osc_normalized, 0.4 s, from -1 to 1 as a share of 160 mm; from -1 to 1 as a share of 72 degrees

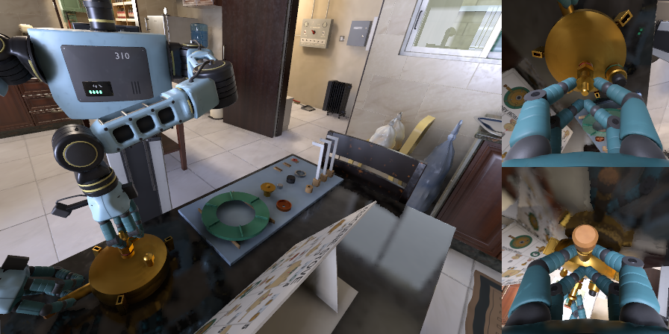R 495 -131 818, -5 78 -63, -88 -33 -34, 14, tips 19 -16 130, 19 15 130, -19 5 131, -19 -5 131. L 462 -4 902, 0 17 -99, -100 0 0, 20, tips 19 18 131, 19 -19 131, -19 -8 131, -19 3 131. Base. Camera 892 77 1302, -78 37 -51, 40 92 5

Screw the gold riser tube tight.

[0.000, 0.000, 0.000, 0.000, 0.000, 0.000, 1.00, 0.000, 0.000, 0.000, 0.000, 0.000, 0.000, 0.000, 0.000, 0.000, 0.000, 0.000, 0.000, 0.067, -0.044, 0.001, -0.003, -0.001, -0.607, 0.90, 0.000, 0.000, 0.000, 0.000, 0.000, 0.000, 0.000, 0.000, 0.000, 0.000, 0.000, 0.000, 0.000, 0.000, 0.000]
